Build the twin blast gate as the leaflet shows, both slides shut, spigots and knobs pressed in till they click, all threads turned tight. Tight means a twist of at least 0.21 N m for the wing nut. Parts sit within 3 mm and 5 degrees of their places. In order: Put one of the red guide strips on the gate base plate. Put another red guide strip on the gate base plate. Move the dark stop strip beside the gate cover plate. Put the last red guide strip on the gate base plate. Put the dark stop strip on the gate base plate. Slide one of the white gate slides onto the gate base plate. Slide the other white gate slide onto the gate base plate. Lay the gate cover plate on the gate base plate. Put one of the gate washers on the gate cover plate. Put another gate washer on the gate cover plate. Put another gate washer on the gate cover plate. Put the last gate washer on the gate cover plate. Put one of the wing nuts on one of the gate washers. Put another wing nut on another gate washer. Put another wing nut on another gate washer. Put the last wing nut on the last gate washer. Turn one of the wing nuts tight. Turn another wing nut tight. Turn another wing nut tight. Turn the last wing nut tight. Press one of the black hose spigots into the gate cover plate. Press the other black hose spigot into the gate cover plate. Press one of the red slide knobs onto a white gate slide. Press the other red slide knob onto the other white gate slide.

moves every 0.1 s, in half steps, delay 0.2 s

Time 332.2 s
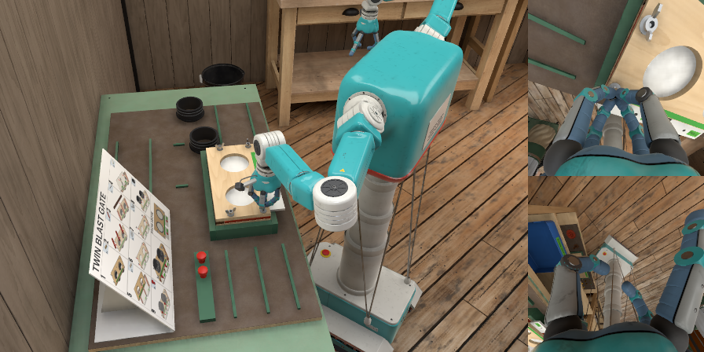C541 R602729699500600500576500435027t500480611i596500608m500521611r405500610e674669706 L505754508495600501402495518005t500509622i509500622m500491622r493500622e543690445

hold
hold
hold
hold
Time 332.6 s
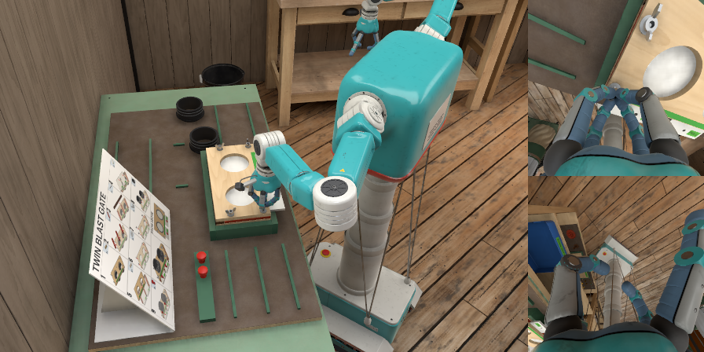C541 R602729699500600500576500435027t500480611i596500608m500521611r405500610e674669706 L505754508495600501402495518005t500509622i509500622m500491622r493500622e543690445

hold
hold
hold
hold
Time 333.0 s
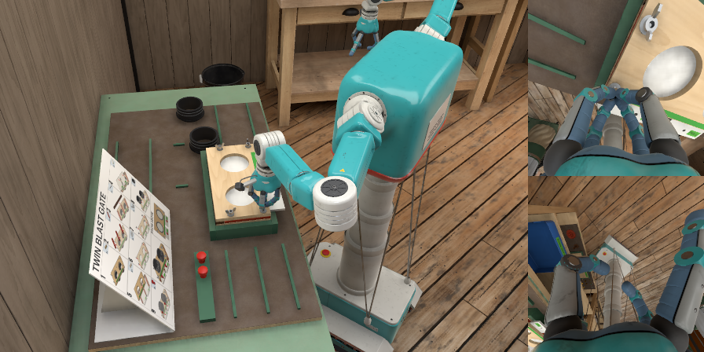C541 R602729699500600500576500435027t500480611i596500608m500521611r405500610e674669706 L505754508495600501402495518005t500509622i509500622m500491622r493500622e543690445

hold
hold
hold
hold
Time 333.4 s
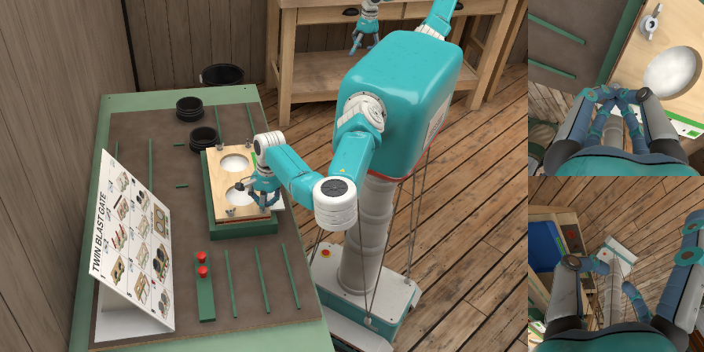C541 R602729699500600500576500435027t500480611i596500608m500521611r405500610e674669706 L505754508495600501402495518005t500509622i509500622m500491622r493500622e543690445

hold
hold
hold
hold
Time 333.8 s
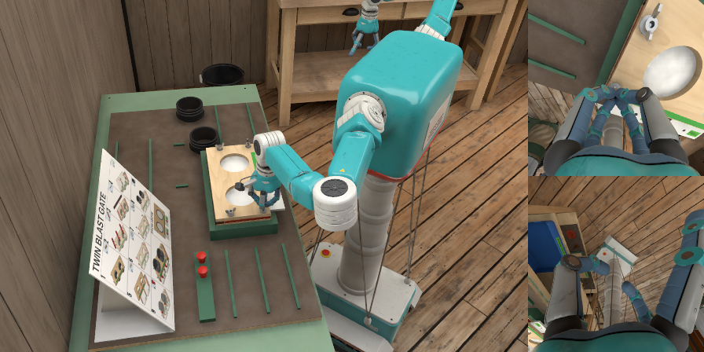C541 R602729699500600500576500435027t500480611i596500608m500521611r405500610e674669706 L505754508495600501402495518005t500509622i509500622m500491622r493500622e543690445

hold
hold
hold
hold
